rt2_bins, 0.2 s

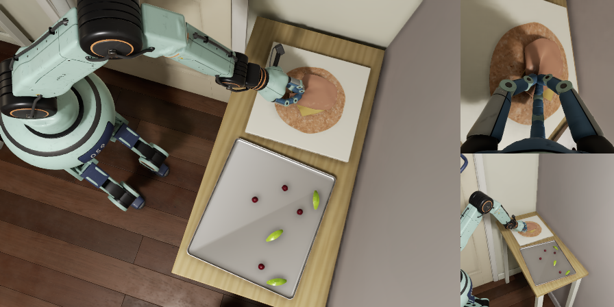R 467 440 34, 57 48 -66, 81 -46 36, 0, tips 0 -7 148, 5 3 147, -7 7 148. Base. Camera 567 -29 1036, -15 20 -97, 82 58 0

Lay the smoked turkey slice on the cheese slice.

0 130 129 130 128 128 128 255 128 126 129 130 129 129 126 129 129 128 128 128
